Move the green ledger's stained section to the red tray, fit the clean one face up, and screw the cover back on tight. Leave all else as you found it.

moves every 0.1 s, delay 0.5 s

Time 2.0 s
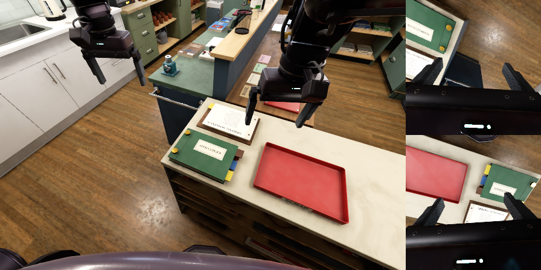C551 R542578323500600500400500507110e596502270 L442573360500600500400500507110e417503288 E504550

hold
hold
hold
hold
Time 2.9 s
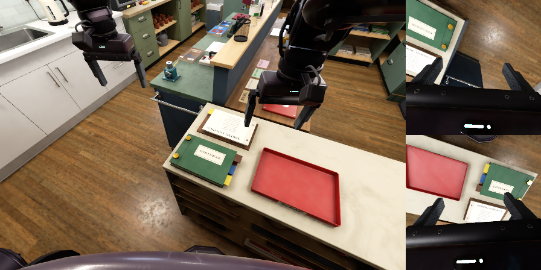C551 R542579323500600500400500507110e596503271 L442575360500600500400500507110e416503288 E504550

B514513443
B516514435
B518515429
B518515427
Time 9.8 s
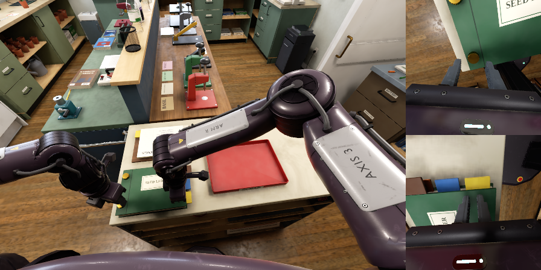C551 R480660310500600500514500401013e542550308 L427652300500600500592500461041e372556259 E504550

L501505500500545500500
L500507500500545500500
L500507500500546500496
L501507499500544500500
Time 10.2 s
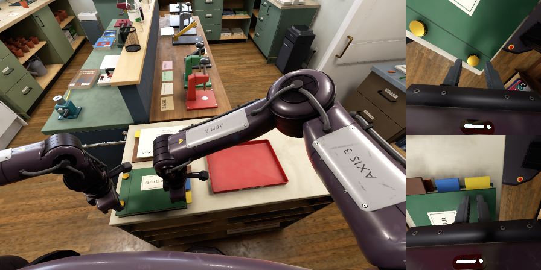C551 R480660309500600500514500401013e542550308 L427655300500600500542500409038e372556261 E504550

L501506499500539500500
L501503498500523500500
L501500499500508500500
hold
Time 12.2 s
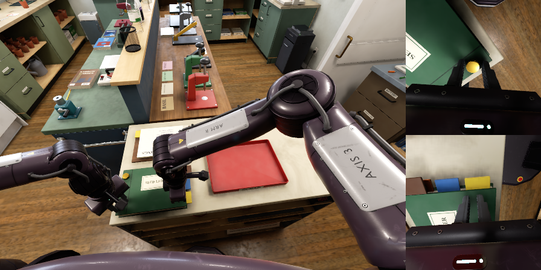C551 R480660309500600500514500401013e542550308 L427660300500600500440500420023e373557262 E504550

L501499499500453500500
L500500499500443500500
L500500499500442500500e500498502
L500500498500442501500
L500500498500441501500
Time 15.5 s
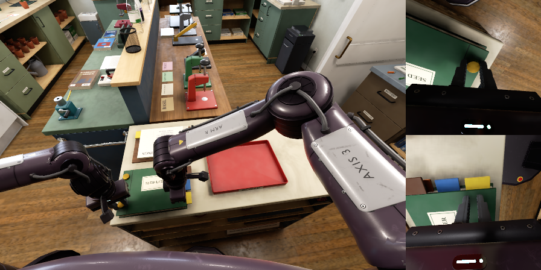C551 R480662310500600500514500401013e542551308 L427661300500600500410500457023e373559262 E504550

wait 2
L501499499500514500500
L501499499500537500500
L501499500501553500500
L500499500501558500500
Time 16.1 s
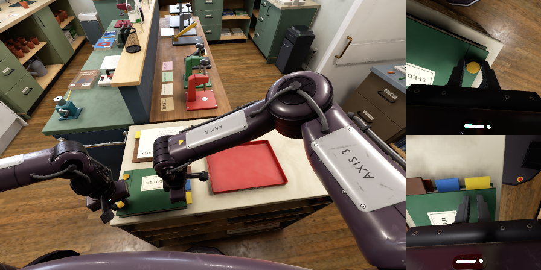C551 R480662309500600500514500401013e542551308 L427661300500600500410500457031e373559262 E504550

L500499499500558500500
L501499499500558500500
L501499499500559500500
L501499499500559500500e500498504
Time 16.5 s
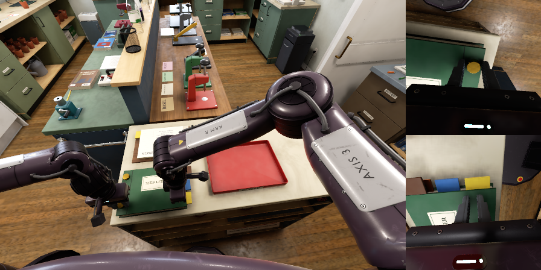C551 R480662309500600500514500401013e542551308 L427661300500600500400500503031e373560262 E504550

L501500499500558500500
L501499500501558500500
L501499498500559500500
L501499499500559500500
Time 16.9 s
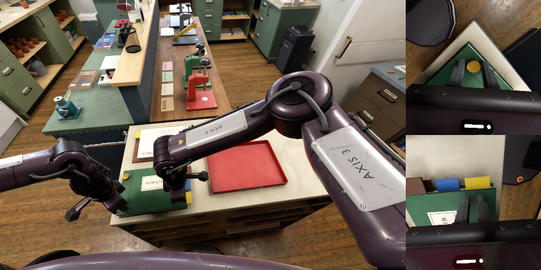C551 R480662309500600500514500401013e542551308 L427661300500600500440500580031e373560261 E504550

L500500499501558500500
L500500499501558500500e500498502
L501499499500559500500
L501498500500559500500
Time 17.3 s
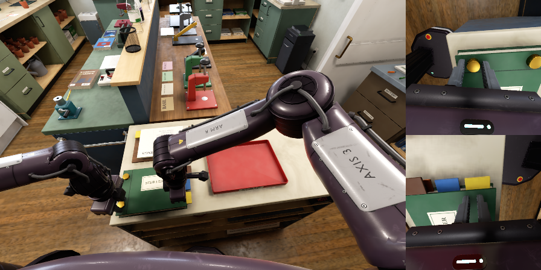C551 R480661310500600500514500401013e542551308 L427660300500600500524500597031e373559262 E504550

L501499498500558500500
L501500499501558500500
L501500499500559500500
L501499499500559500500
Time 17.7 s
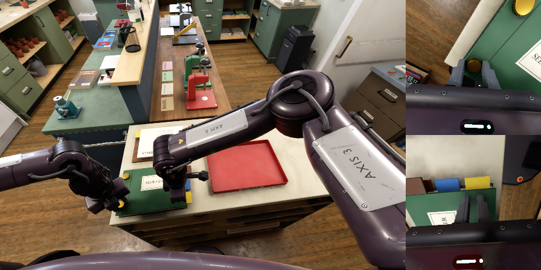C551 R480660310500600500514500401013e542550308 L427660300500600500591500542031e373558262 E504550

L501499500500559500500e500498503
L500499499500558500500
L500499499500558500500
L501500499500558500500
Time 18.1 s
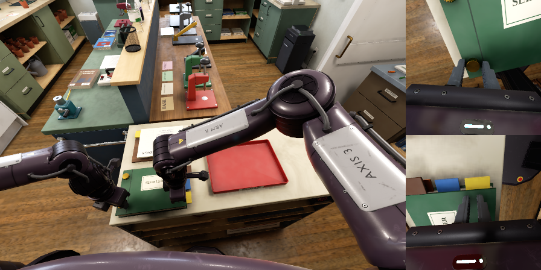C551 R480661310500600500514500401013e542550308 L427660300500600500590500456031e373558262 E504550

L501499499500558500500
L501499499500559500500e500498502
L501499499500545500481
L501499500500521500500
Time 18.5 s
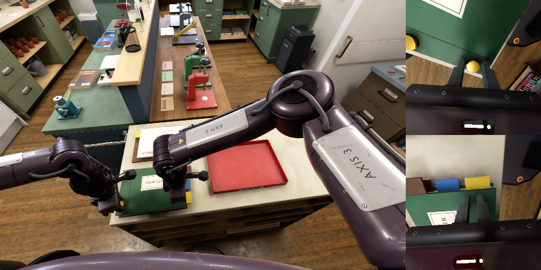C551 R480661309500600500514500401013e542551308 L427660300500600500522500402031e373558262 E504550

hold
hold
L500500499500500500500
hold
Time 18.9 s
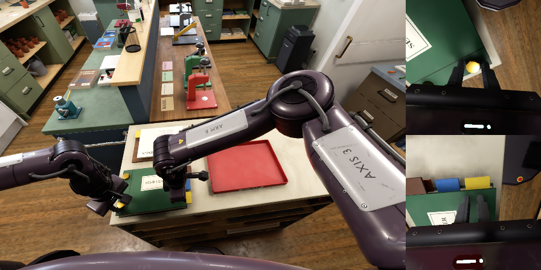C551 R480661309500600500514500401013e542551308 L427660300500600500445500417031e373558263 E504550

hold
L501499499
hold
hold
L501499499500487500500
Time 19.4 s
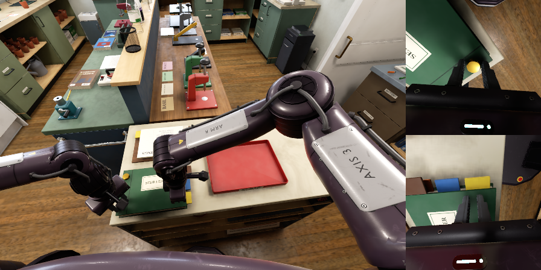C551 R480661309500600500514500401013e542551308 L427660300500600500441500420031e373558263 E504550

L501499499500463500500
L501499499500447500500
L501499499500442500500
L501499499500442500500e500499502
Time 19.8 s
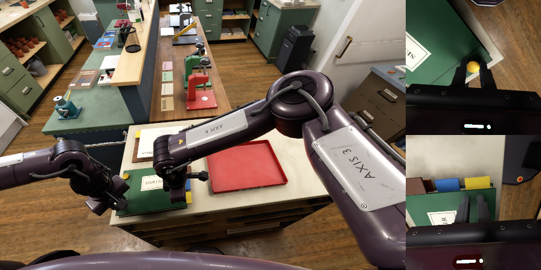C551 R480661309500600500514500401013e542551308 L427660300500600500441500419022e373558263 E504550

L501499499500441500500
L501499499500441500500
L501499498500441500500
L501499498500442500500
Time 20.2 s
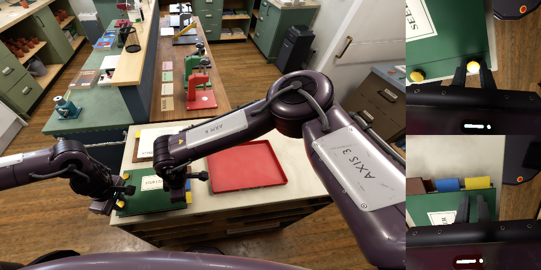C551 R480661309500600500514500401013e542551308 L427660300500600500507500400022e373558262 E504550

L501499498500442500500
L501499498500441500500
L501499498500441500500e501498504
L501499498500442500500
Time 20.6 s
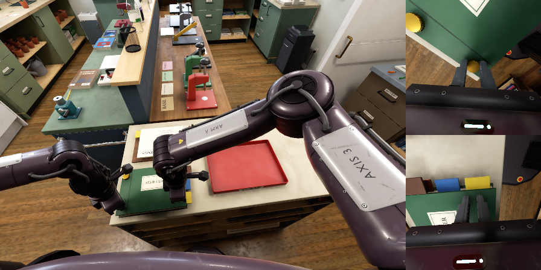C551 R480661309500600500514500401013e542551308 L427660300500600500582500443022e373558262 E504550

L501499499500442500500
L501499499499442500500
L501499499499441500500
L501499499500441500500
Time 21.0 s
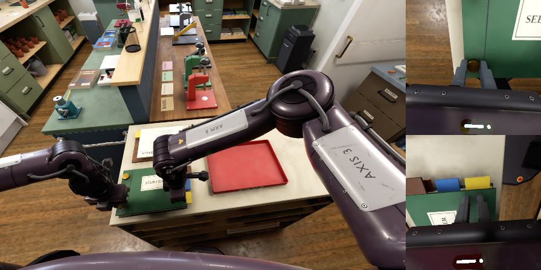C551 R480661309500600500514500401013e542551308 L427660300500600500596500528022e373558262 E504550

L501499499500441500500
L501499499500441500500
L501499499500442500500
L501499499500442500500e501498504
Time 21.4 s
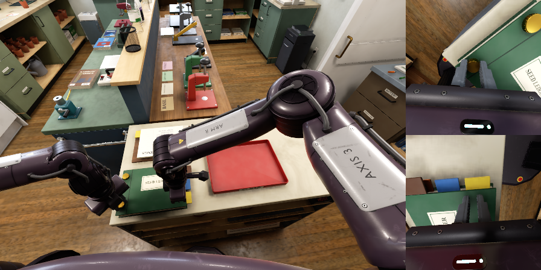C551 R480661309500600500514500401013e542550308 L427660300500600500539500592022e373558262 E504550

L501499499500441500500
L501499499500441500500
L501499499500442500500
L501499499500442500500
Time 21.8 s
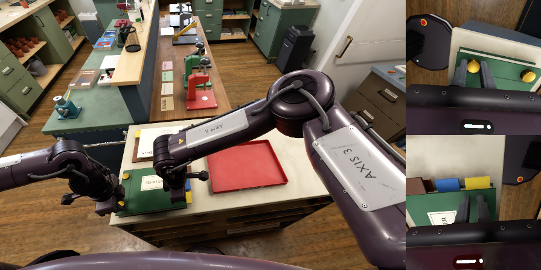C551 R480661309500600500514500401013e542550308 L427660300500600500453500588022e373559261 E504550

L501499499500441500500
L501499499500454500500
L501499499500478500500
hold
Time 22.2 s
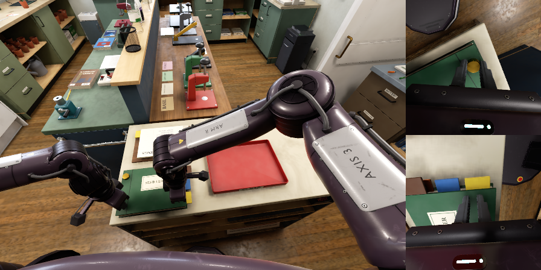C551 R480661309500600500514500401013e542551308 L427660300500600500402500519022e373559262 E504550

hold
L501499499500500500510
L501499499500500500508
hold
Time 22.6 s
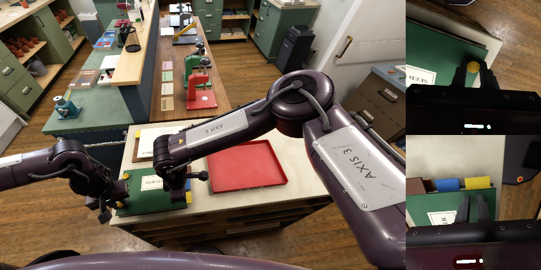C551 R480661309500600500514500401013e542551308 L427660300500600500410500457022e373559262 E504550

hold
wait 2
L501499499500504500500
L501499499500525500500
L501499499500547500500
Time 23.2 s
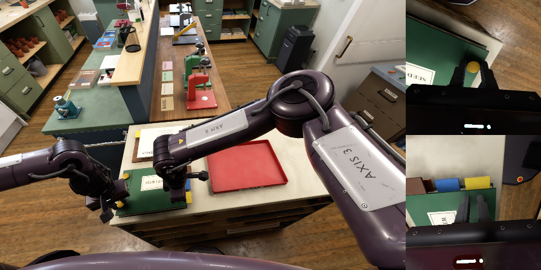C551 R480661309500600500514500401013e542551308 L427660300500600500410500457030e373559262 E504550

L501499499500557500500e499498502
L501500499500558500500
L501499499500558500500
L500499499500559500500
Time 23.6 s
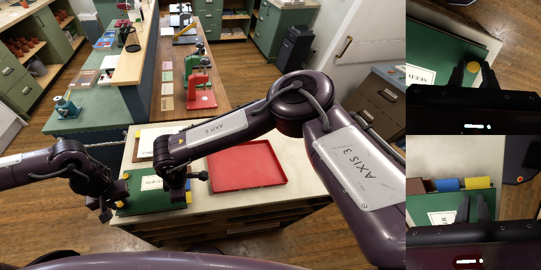C551 R480661309500600500514500401013e542551308 L427660300500600500404500472030e373559262 E504550

L500499499500559500500
L501500499500558500500e501498504
L501500499500558500500
L501499500501559500500
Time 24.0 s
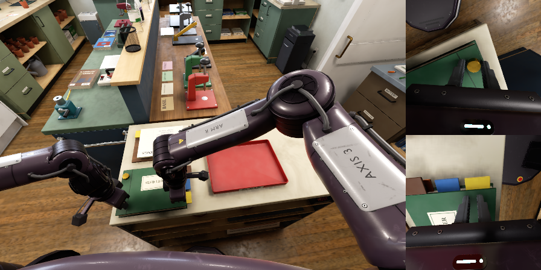C551 R480661309500600500514500401013e542550308 L427659300500600500417500555030e373559262 E504550

L501499499501559500500
L501499499500559500500
L500499499500558500500
L501499499500558500500
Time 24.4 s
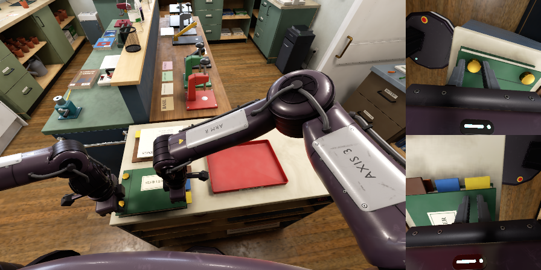C551 R480661309500600500514500401013e542551308 L427660300500600500491500600030e373558262 E504550

L501499499500559500500e501498504
L501500499501559500500
L501499499501558500500
L501499498500558500500
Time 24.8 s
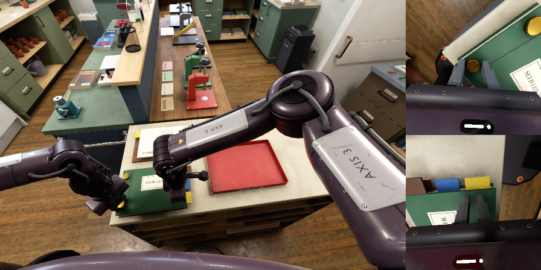C551 R480661309500600500514500401013e542551308 L427660300500600500572500570030e373559262 E504550

L501499500500559500500
L500500500500559500500
L500500499500558500500e500498503
L501499499500558500500
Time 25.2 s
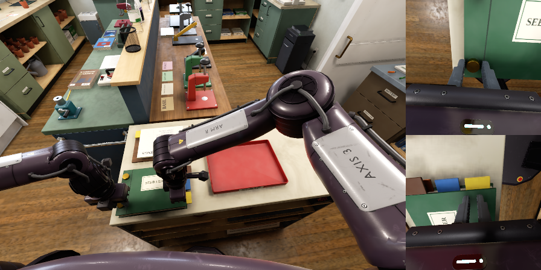C551 R480661309500600500514500401013e542551308 L427660300500600500599500488030e373558262 E504550

L501498500500559500500
L501499498500558500500
L501500498500558500500
L501500499500554500482
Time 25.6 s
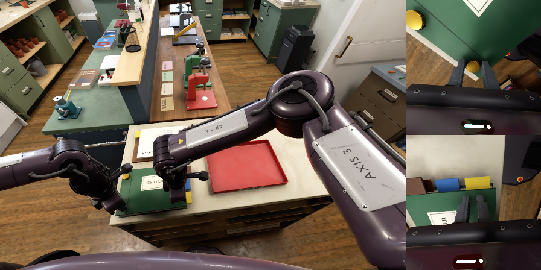C551 R480661309500600500514500401013e542551308 L427660300500600500553500415030e373558262 E504550

L501499500500534500500
L501499499500512500500
hold
hold
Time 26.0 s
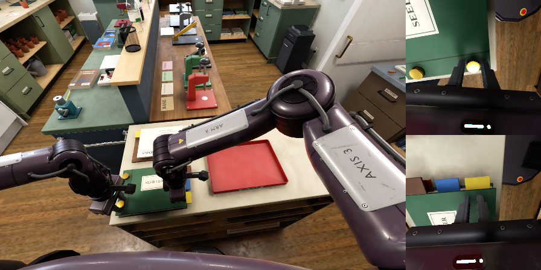C551 R480661309500600500514500401013e542550308 L427659300500600500468500405030e373558262 E504550

hold
L501499499500496500500
L501499499500475500500e500498502
L501499499500453500500
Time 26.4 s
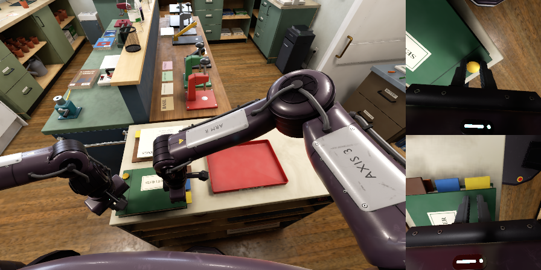C551 R480661309500600500514500401013e542550308 L427659300500600500441500420023e373558262 E504550

L501499499500444500500
L501499499500442500500
L501499499500441500500
L501499499500441500500
L501499498500442500500e500498502
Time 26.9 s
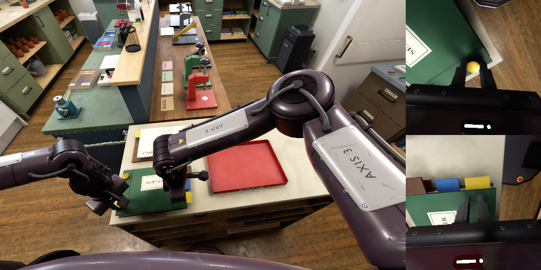C551 R480661309500600500514500401013e542551308 L427660300500600500464500407023e373558262 E504550

L501499498500442500500
L501499498500441500500
L501499498500441500500
L501499498500442500500
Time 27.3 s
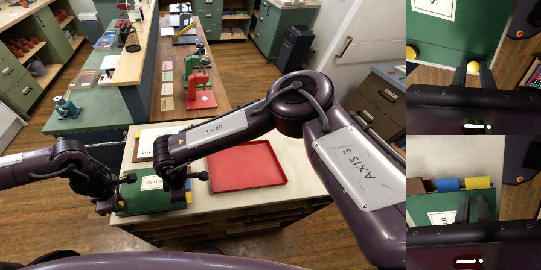C551 R480661309500600500514500401013e542551308 L427660300500600500549500413023e373559262 E504550

L501499498500442500500
L501499498500442500500
L501499498499441500500
L502499498499441500500e500499504
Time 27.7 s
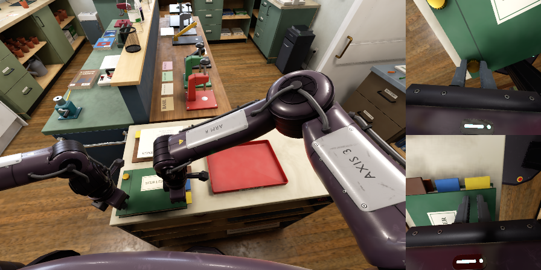C551 R480661309500600500514500401013e542551308 L427660300500600500599500484023e373558262 E504550

L502499498500442500500
L502499498500442500500
L502499499500441500500
L502499499500441500500
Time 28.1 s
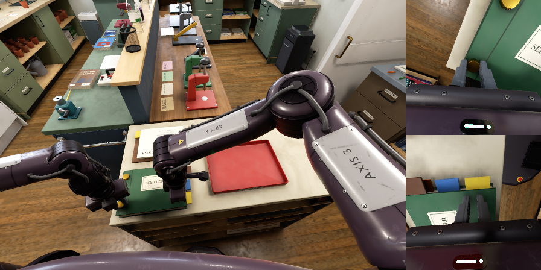C551 R480661309500600500514500401013e542551308 L427660300500600500575500566023e373559261 E504550

L502499499500442500500
L502499499500442500500e500499503
L502499499500441500500
L502499499500441500500
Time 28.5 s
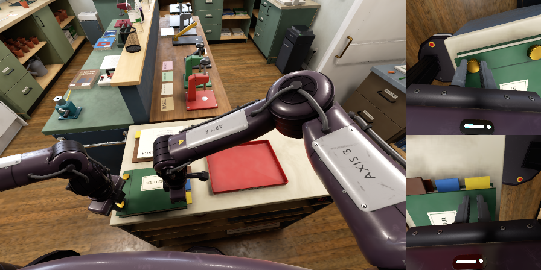C551 R480661309500600500514500401013e542551308 L427660300500600500496500600022e373559261 E504550

L501499499500442499500
L501499499500442500500
L501499499500445500500
L501499499500466500500
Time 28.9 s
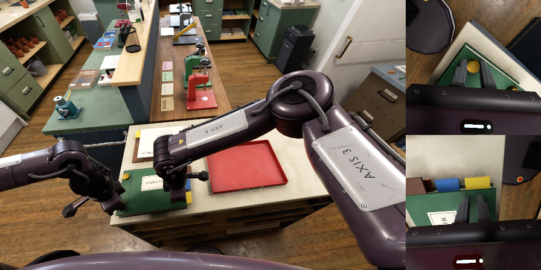C551 R480661309500600500514500401013e542551308 L427660300500600500420500559022e373559262 E504550

L501499499500488500500
hold
hold
L501499499500501500510
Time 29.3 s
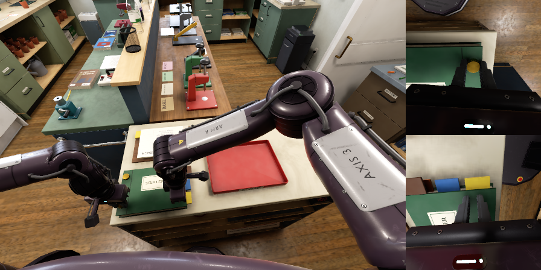C551 R480661309500600500514500401013e542551308 L427660300500600500403500476022e373559261 E504550

L501499499500500500508
L501499499500500500500
hold
hold
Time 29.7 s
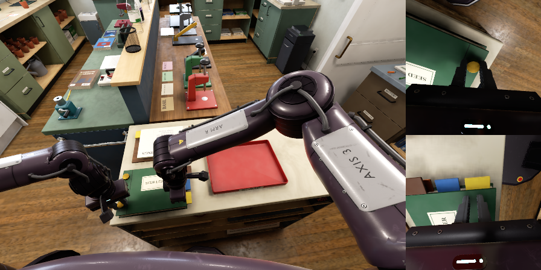C551 R480661309500600500514500401013e542551308 L427660300500600500410500457022e373560261 E504550

hold
L501500500500504500500
L501500500500525500500
L501499499500547500500
L500499499500556500500
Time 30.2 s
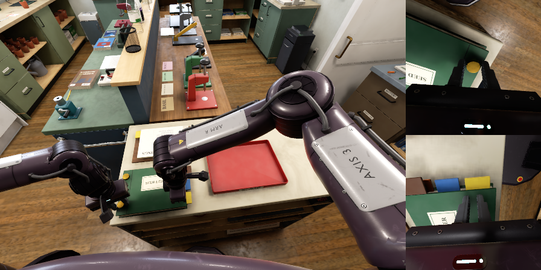C551 R480661309500600500514500401013e542551308 L427660300500600500410500457030e373560261 E504550

L500499499501558500500
L501499499501559500500
L501499499500559500500
L501500499500559500500
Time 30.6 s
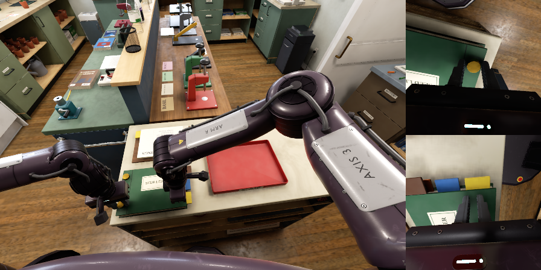C551 R480661309500600500514500401013e542551308 L427660300500600500400500492030e373560261 E504550

L501500499500558500500
L501499499500558500500e500497504
L501499499500559500500
L501499500501559500500
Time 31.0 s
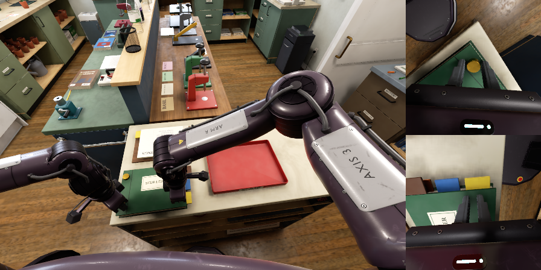C551 R480661310500600500514500401013e542551308 L427660300500600500431500572030e373560261 E504550

L500500498501558500500
L500499499500558500500
L501499499500559500500
L501499499500559500500
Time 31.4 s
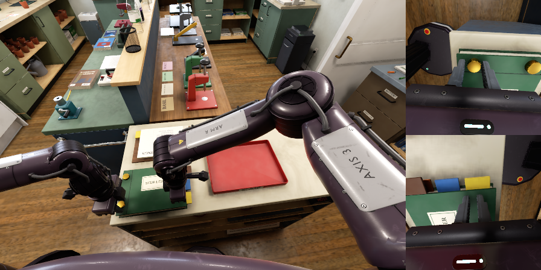C551 R480661309500600500514500401013e542551308 L427660300500600500513500599030e373559262 E504550

L501499499501558500500
L501499499501558500500
L501499499500559500500
L500499500500559500500e500498503
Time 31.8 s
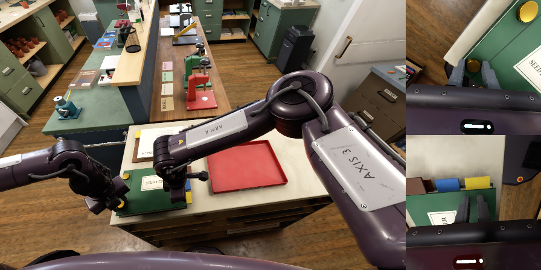C551 R480661310500600500514500401013e542551308 L427660300500600500585500552030e373560261 E504550

L501500500500558500500
L501499500501558500500
L500500498500559500500
L500499498500559500500
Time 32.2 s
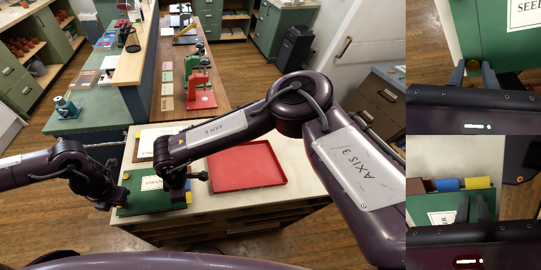C551 R480661310500600500514500401013e542551308 L427660300500600500594500466030e373560261 E504550

L501499499500559500500
L501499499500559500500
L501500499500554500482e500498503
L501500499500533500500
